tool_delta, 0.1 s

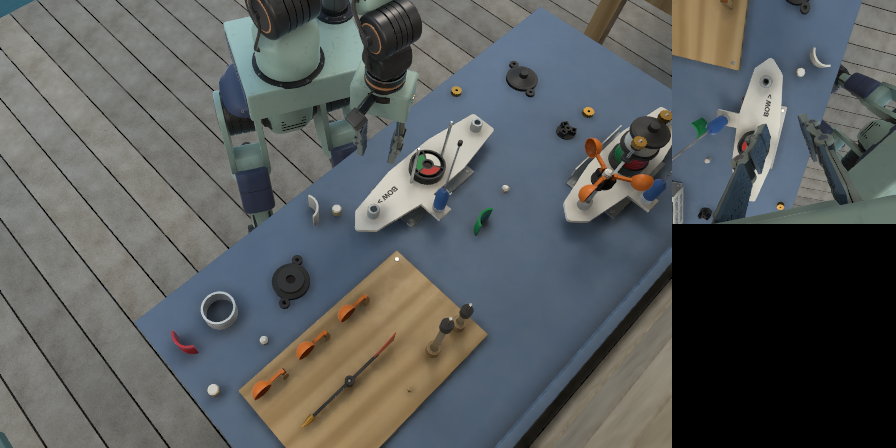R 79 828 599, 1 100 0, -95 1 32, 46. Base. Camera 1004, 0 88 47, 100 0 0

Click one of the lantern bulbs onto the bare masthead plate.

R553515502499501500500 B500500500
